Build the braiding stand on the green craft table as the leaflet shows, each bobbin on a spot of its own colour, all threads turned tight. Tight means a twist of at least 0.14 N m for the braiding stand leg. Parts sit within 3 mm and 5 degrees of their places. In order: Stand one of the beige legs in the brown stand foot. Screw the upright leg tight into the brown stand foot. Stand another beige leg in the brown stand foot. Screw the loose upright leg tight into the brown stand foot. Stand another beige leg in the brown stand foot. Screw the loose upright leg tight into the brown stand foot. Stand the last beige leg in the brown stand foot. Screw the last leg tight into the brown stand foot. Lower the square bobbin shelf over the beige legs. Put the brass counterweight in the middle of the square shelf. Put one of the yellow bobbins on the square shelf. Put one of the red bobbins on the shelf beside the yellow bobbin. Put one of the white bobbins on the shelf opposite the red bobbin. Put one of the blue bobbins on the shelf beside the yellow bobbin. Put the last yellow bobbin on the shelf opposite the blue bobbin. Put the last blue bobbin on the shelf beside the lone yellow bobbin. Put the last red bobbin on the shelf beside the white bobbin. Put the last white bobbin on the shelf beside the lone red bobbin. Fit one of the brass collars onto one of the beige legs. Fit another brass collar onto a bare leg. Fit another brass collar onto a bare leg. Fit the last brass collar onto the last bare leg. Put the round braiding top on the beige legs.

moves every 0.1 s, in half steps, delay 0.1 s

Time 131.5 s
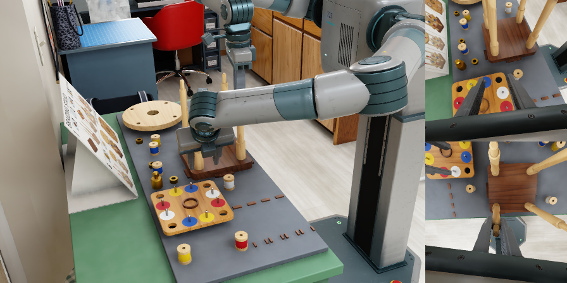C528 R513634548500600500497500600019e490562629 L486655505492583555597495522056e575583452

R502498503501646502513 L463510450450494491500
R502498503500608500500 L470518455450494491500
R502498503501556502500 L475524459450492491504
R502498503500482500500 L481532466450494491500e438464554
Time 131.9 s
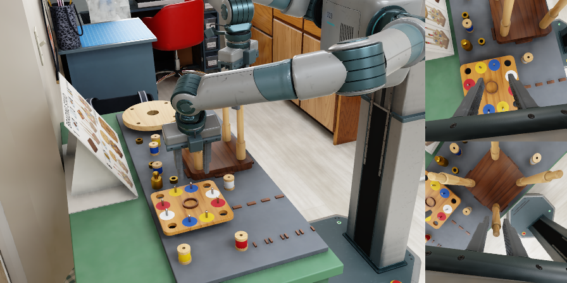C528 R513634547500600500563500577032e492556629 L480657497495595531596496527060e566575458

R501498504500420500500 L486536473453494491500
R501500504500376500500 L492536481458494492500
R500498503500358500500 L497532487468496495500
R501500502500350500500 L501522494479498496500
